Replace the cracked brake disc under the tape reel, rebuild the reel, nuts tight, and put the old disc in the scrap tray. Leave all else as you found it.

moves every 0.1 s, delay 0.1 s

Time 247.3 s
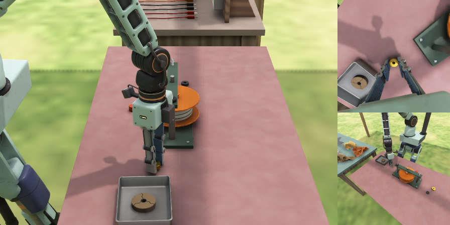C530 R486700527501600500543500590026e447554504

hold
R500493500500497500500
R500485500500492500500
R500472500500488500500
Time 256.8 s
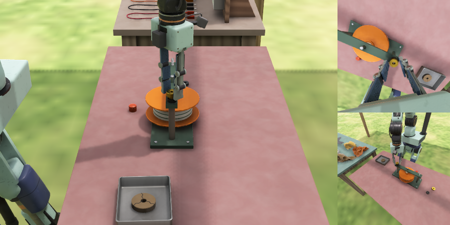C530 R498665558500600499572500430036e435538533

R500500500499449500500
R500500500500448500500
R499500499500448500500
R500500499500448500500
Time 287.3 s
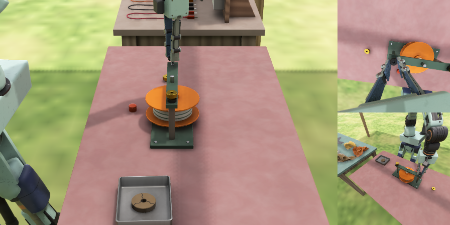C530 R498665613500600500541500409023e441550563

R500507500
R500503500
hold
hold
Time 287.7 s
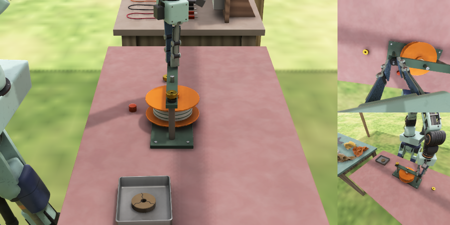C530 R498669613500600499541500409023e442552564

R500500500500500500518
R500500500500500500523
hold
hold
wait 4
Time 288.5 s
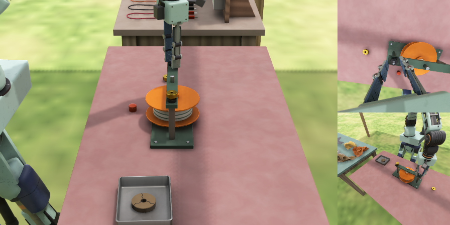C530 R498669613500600499541500409046e442552564

hold
R500498500500499500500
R500493500500495500500
R500487500500491500500
R499482502500487500500
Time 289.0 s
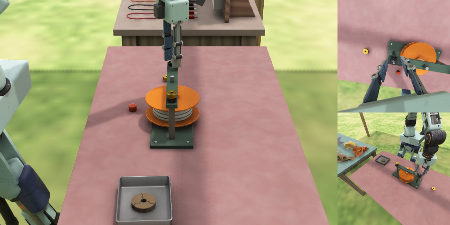C530 R498667613500600499544500410046e442551563

R499480506500483500503
R499484512500482500500
R498491518500482500500
R497496522500481500500
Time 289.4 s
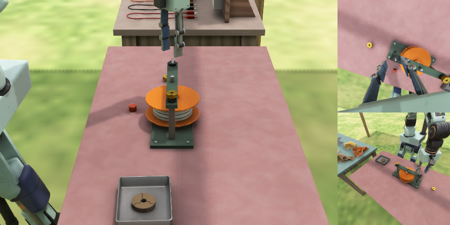C530 R497660615500600500563500423049e441550562

R497501524500482500500
R498503524500482500500
R498504524500481500500
R498505522500482500500
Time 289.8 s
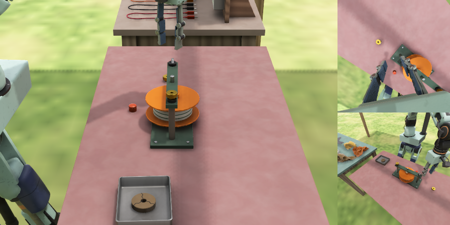C530 R496659625500600499583500444049e443554566

R497508522500482500500
R498510521500482500500
R498511521500481499500
R498513519500482499500
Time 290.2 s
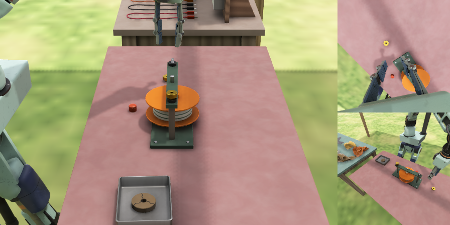C530 R495663635499600499595500469049e445560571

R498515519501482500500
R499517516501482500500
R499519514500482500500
R498520513500481499500
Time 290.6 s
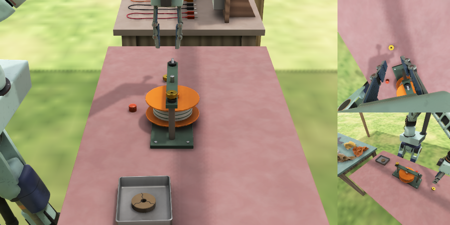C530 R494669643500600499600500496049e447567576

R499521511500481499500
R499521508500482500500
R500522507501483500500
R500523506501482500500
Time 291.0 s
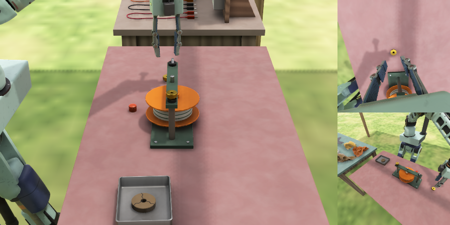C530 R493678647500600498597500524049e450575580

R500524504500482500500
R500524503500485500500
R500522503501489499500
R500518501501494499500
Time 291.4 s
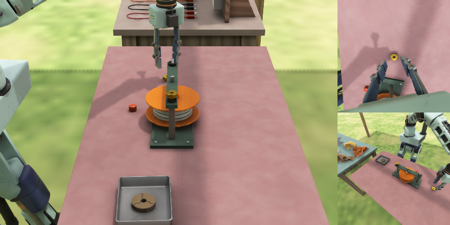C530 R493688650500600499588501548049e452582582

R500513500
R500507500500500500500
R500502500
hold
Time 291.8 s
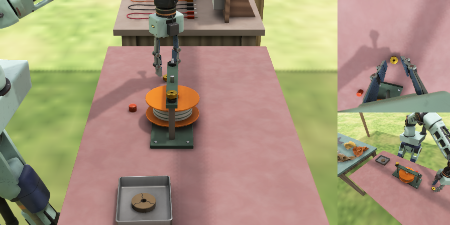C530 R493694650501600500585500553049e453585582

hold
R501507500
R501513500
R500515500
R500512500
